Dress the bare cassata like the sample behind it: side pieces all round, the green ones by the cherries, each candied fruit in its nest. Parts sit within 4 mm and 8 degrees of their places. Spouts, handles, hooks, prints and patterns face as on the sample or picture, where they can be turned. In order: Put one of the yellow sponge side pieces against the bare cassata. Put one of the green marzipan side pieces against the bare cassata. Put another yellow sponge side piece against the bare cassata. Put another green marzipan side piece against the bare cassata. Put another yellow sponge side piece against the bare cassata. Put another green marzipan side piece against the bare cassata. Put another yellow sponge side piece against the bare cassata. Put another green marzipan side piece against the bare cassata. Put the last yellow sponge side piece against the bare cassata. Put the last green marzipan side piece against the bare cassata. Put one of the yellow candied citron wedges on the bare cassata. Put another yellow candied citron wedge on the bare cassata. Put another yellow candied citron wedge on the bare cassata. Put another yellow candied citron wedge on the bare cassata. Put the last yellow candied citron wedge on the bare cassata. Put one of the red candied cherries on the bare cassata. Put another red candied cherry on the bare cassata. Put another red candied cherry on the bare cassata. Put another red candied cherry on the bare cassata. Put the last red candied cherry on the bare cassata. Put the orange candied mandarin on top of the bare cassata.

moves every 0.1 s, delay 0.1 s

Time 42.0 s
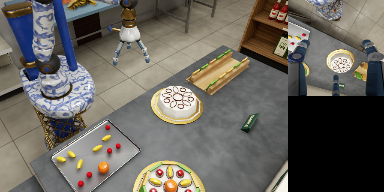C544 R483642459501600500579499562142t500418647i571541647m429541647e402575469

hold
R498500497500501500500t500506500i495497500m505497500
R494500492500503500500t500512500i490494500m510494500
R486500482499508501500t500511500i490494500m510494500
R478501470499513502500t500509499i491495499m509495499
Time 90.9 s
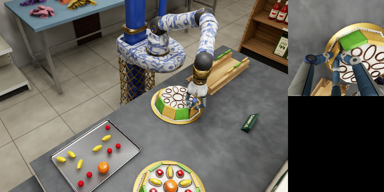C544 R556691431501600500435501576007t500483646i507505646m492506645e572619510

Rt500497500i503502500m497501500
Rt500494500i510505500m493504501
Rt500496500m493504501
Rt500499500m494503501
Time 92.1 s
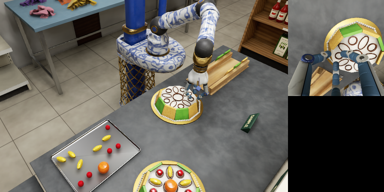C544 R558680440502600498422503562029t500477646i520511646m481511647e573611519

R529499546499463498500
R527500543500463498500
R526500540501464498500
R525500538501464497500
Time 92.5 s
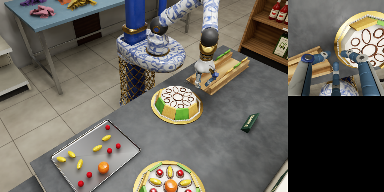C544 R570680459506600499401506513030t500477646i520511646m480512647e575598537

R524500537501463497500e489483524
R523499535501463497500e489486521
R523500535502464497500
R522500534502464497500
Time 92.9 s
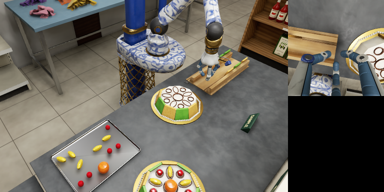C544 R581680475509600504409510459030t500477646i520511646m480512647e570590549

R522499534502464498500
R522499534503464498500
R523500534503464498500
R523500534503464498500
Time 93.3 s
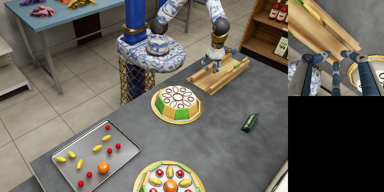C544 R591680490508599511444514418030t500477646i520511646m480512647e564585555

R524500535503464499500e500498509
R524500536504464500500e503500509
R525500537504464500500e504501509
R526499539504464500500
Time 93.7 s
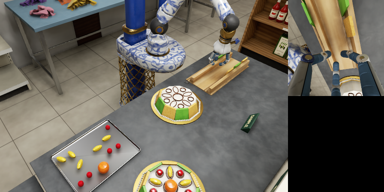C544 R601680506500598518495518402030t500477646i520511646m480512647e563584558

R528499541503464500500
R529501543503464500500
R530505545503467501500
R527508542503472501500
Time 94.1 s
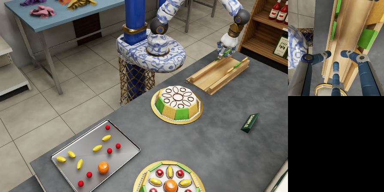C544 R613680525489598519546522414030t500477646i520511646m480512647e565585563

R519508530502482500500
R511506518501491500500
R505503508
hold
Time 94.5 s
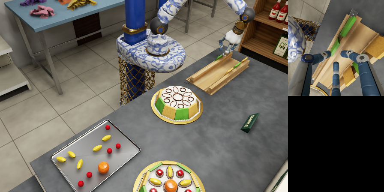C544 R620683536483597518565524428030t500477646i520511646m480512647e569588567

hold
hold
hold
R499506500
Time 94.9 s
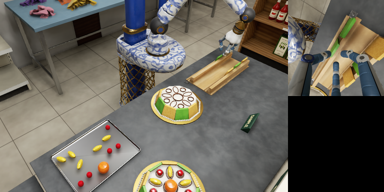C544 R621683536484597518565524428030t500477646i520511646m480512647e570588567

R498512501t500502500i498499500m502498500
R497516502t500504500i496498500m504497500e505504504
R496518503t500504500i496498500m504497500
R497515503500499499500t500504500i496498500m505498500
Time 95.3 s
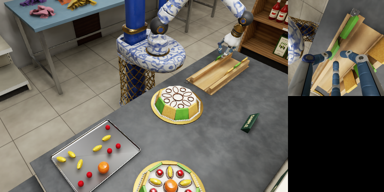C544 R619689537484597518565524428024t500480646i518510647m483510647e571589568

R498510502t500504500i496498500m505498500
Rt500504500i496498500m505498500
R500501500t500499500i496498500m505497500
Ri496497500m505497500
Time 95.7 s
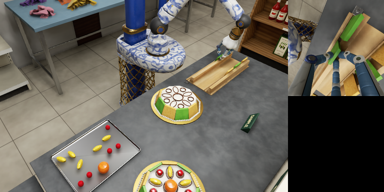C544 R619693538484597518565524428014t500484647i513508647m488507647e572590568

Ri496497500m505497500
Ri495497500m505497500
Ri495497500m505497499
Ri495497500
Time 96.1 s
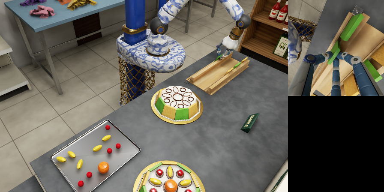C544 R619693538484597518565524428008t500481647i509505647m493504647e572590568

Rt500502499i497499498m504498498
R500499500t500506498i493497495m508496495
R500493500i493496495m508495495
R500484500t500506498
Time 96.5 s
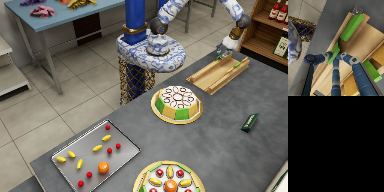C544 R619692538484597518565524428005t500482646i507504647m494503647e572590568

R500470500
R498458496500502500500
R488459481499513500500
R479468464498524500500
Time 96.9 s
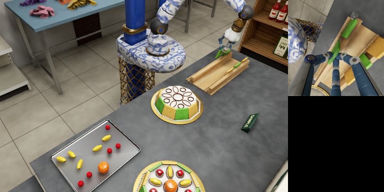C544 R618678536485597518563523426005t500482646i507503646m494503647e566586568

R474483454499532500500
R472495451498535500500e493497488
R473500452497536500500e497499490
R474500455497536500500e499500490
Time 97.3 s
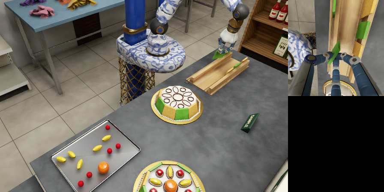C544 R607672516496598520521521405005t500482646i507503646m494503647e560582562

R475500456497536500500
R476500458497536501500
R477500460497536501500
R478501460497537501500
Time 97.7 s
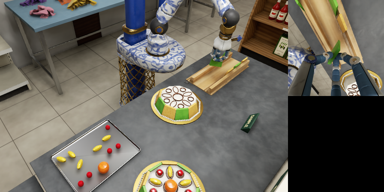C544 R597672498506598517468518407005t500482646i507503646m494503647e560583557

R477501460498537502500
R477500460498536502500
R477500459498536502500e514512485
R477500458498536502500e516514482
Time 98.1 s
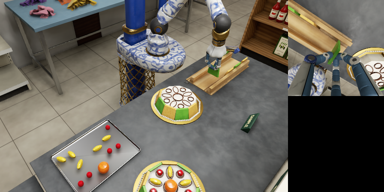C544 R587672480511599509423514437005t500482646i507503646m494503647e563586551

R476500456498536503500e515516478
R474500454498536503500e513519472
R473501451499536502500e510522466
R472504449499534502500e507525460
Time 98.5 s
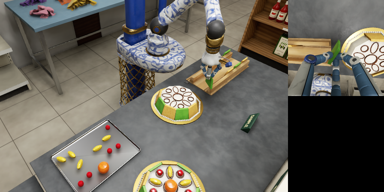C544 R576672460510599502401510486005t500482646i507503646m494503647e570593541

R475517456499526502500
R482530467499516501500
R491530482499508501500
R497523494
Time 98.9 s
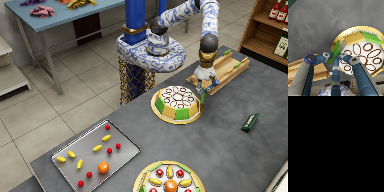C544 R566681443508600499402508520005t500483646i507503646m495503647e572604525

R500512501
hold
R501500500
hold
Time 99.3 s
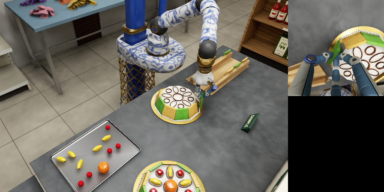C544 R566686443507600499403508521005t500482646i507503646m494503647e573606523

R500500500
R496502501
R493506502501500501500
R494509502
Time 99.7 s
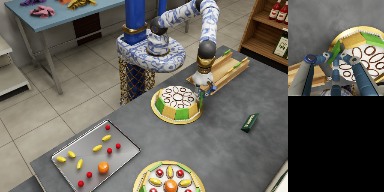C544 R565687443507600498402507521005t500483646i507503646m494503647e573606523

R496511502501500501500
R498510501500500501500
R499507500t500504499i495497497m506497497
R499503500t500501499i498499499m502499499
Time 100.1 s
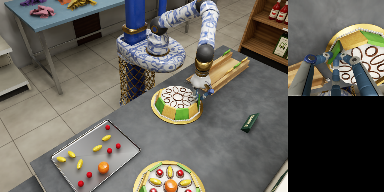C544 R564691443506600499402506521005t500482646i507503646m494503647e574608522

R498500501t500499500i501500500m499500500
R497498501t500499500i501501500m499501500
R496497501t500498500i502501500m498501500
Rt500498500i502501500m498501500
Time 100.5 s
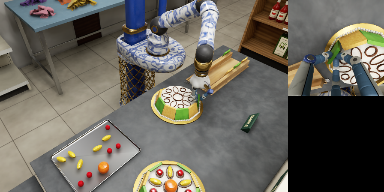C544 R563691444506600499402506521009t500481647i508504647m493504647e574608522

Rt500495500i506503500m494503500
Ri509505500m490506500
Rt500498500
Rt500502500
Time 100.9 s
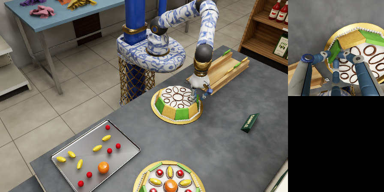C544 R562691444506600499402506521022t500476647i515508647m486508647e573607522

Rt500504500
R499497500
R498491501i500501500
R500482505500496500500t500498500i502502500m497501500
